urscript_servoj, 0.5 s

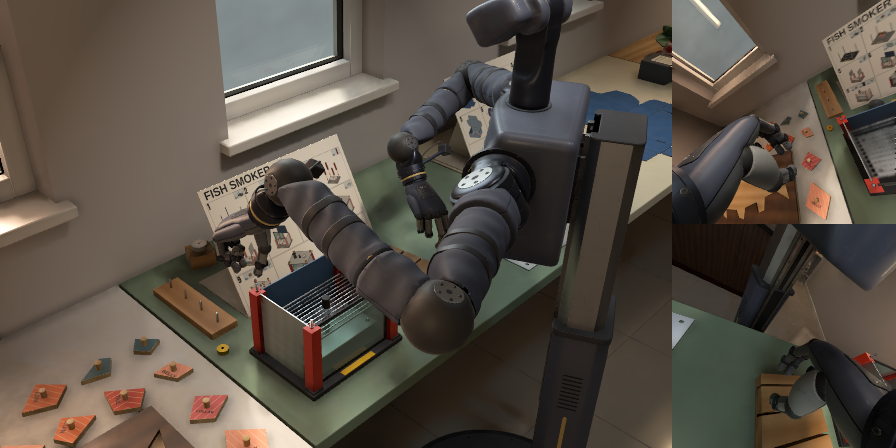R joints 70 59 -99 131 106 -64 -74, 236 -150 111, -10 0 -100, -70 71 7, 35, tips 15 22 125, 24 72 126, 6 72 125, -10 41 66, -21 40 59. L joints 58 93 -42 123 86 -69 23, 441 380 331, -1 0 -100, -99 17 1, 22, tips 15 -28 124, 24 -66 125, 7 -66 125, -10 -40 66, -22 -39 60. Torso joints 758. Base. Camera -74 1307 1062, 30 -79 -53, -94 -35 -1
servoj([1.2200, 1.0372, -1.7244, 2.2777, 1.8573, -1.1172, -1.2829]) # right
rq_move(161) # right
set_thumb([0.015, 0.022, 0.125]) # right
set_index([0.024, 0.072, 0.126]) # right
set_middle([0.006, 0.072, 0.125]) # right
set_ring([-0.010, 0.041, 0.066]) # right
set_little([-0.021, 0.040, 0.059]) # right
servoj([1.0209, 1.6170, -0.7295, 2.1454, 1.5092, -1.2092, 0.4042]) # left
rq_move(195) # left
set_thumb([0.015, -0.028, 0.124]) # left
set_index([0.024, -0.066, 0.125]) # left
set_middle([0.007, -0.066, 0.125]) # left
set_ring([-0.010, -0.040, 0.066]) # left
set_little([-0.022, -0.039, 0.060]) # left
set_torso([0.758])
set_base([0.000, 0.000, 0.0000])

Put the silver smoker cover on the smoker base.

servoj([1.0651, 1.4284, -1.8211, 2.3096, 1.7413, -1.1832, -1.6520]) # right
rq_move(160) # right
set_middle([0.006, 0.073, 0.125]) # right
servoj([1.0209, 1.6178, -0.7294, 2.1462, 1.5086, -1.2091, 0.4044]) # left
set_index([0.024, -0.065, 0.125]) # left
set_little([-0.021, -0.039, 0.060]) # left
